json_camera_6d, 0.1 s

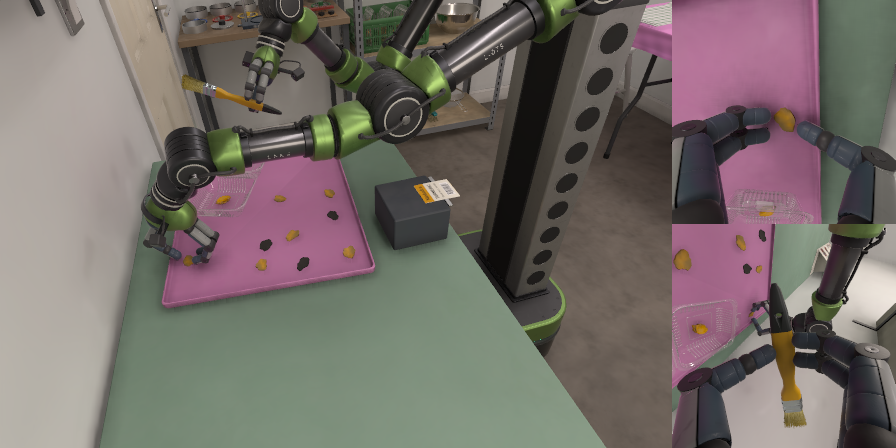R -170 -238 865, -16 88 -45, 26 -40 -88, 15, tips 0 -16 129, 12 16 130, -12 16 130. L -283 67 827, 7 76 64, -99 0 11, 25, tips 0 21 129, 12 -21 130, -12 -21 130. Base. Camera 1411, -7 -76 -64
{"right": {"position": [-0.170, -0.238, 0.865], "rotation": [0.953, 0.253, 0.165, 0.259, -0.404, -0.877], "gripper": 0.015, "thumb": [0.000, -0.016, 0.129], "index": [0.012, 0.016, 0.130], "middle": [-0.012, 0.016, 0.130]}, "left": {"position": [-0.283, 0.067, 0.827], "rotation": [-0.083, 0.645, -0.759, -0.994, 0.003, 0.110], "gripper": 0.025, "thumb": [0.000, 0.021, 0.129], "index": [0.012, -0.021, 0.130], "middle": [-0.012, -0.021, 0.130]}, "base": [0.000, 0.000, 0.000]}

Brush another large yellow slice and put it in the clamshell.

{"right": {"position": [-0.170, -0.238, 0.865], "rotation": [0.953, 0.253, 0.165, 0.259, -0.404, -0.877], "gripper": 0.000, "thumb": [0.000, -0.005, 0.123], "index": [0.012, 0.006, 0.125], "middle": [-0.012, 0.007, 0.126]}, "left": {"position": [-0.282, 0.077, 0.834], "rotation": [-0.073, 0.642, -0.763, -0.995, 0.007, 0.101], "gripper": 0.022, "thumb": [0.000, 0.020, 0.129], "index": [0.012, -0.020, 0.130], "middle": [-0.012, -0.020, 0.130]}, "base": [0.000, 0.000, 0.000]}
